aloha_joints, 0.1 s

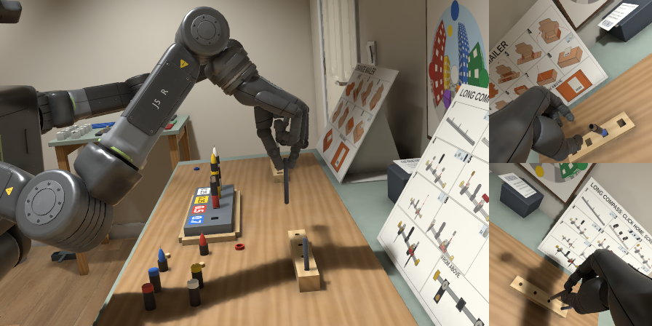R joints 78 28 -29 82 39 -102 21, 627 -259 186, 0 0 -100, 100 0 0, 0, tips 14 38 125, 16 56 126, 6 44 68, -10 41 60, -21 41 54. L joints 96 46 -74 79 67 -74 32, 644 293 140, 0 0 -100, -100 0 0, 13, tips 15 -27 124, 15 -67 125, 7 -43 74, -10 -40 66, -21 -39 59. Torso joints 231. Base. Camera 581 -996 371, -2 97 -24, 100 0 -10
[1.674, 0.805, -1.286, 1.374, 1.174, -1.298, 0.556, 0.14, 0.015, -0.027, 0.124, 0.015, -0.067, 0.125, 0.007, -0.043, 0.074, -0.010, -0.040, 0.066, -0.021, -0.039, 0.059, 1.358, 0.497, -0.506, 1.427, 0.688, -1.778, 0.370, 0.00, 0.014, 0.038, 0.125, 0.016, 0.056, 0.126, 0.006, 0.044, 0.068, -0.010, 0.041, 0.060, -0.021, 0.041, 0.054, 0.231, 0.000, 0.000, 0.000]

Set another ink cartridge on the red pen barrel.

[1.678, 0.805, -1.284, 1.374, 1.176, -1.301, 0.556, 0.14, 0.015, -0.027, 0.124, 0.015, -0.066, 0.125, 0.007, -0.044, 0.074, -0.010, -0.040, 0.065, -0.021, -0.040, 0.059, 1.381, 0.451, -0.549, 1.540, 0.693, -1.875, 0.498, 0.00, 0.016, 0.046, 0.123, 0.017, 0.048, 0.124, 0.006, 0.044, 0.066, -0.011, 0.042, 0.058, -0.021, 0.041, 0.054, 0.229, 0.000, 0.000, 0.000]
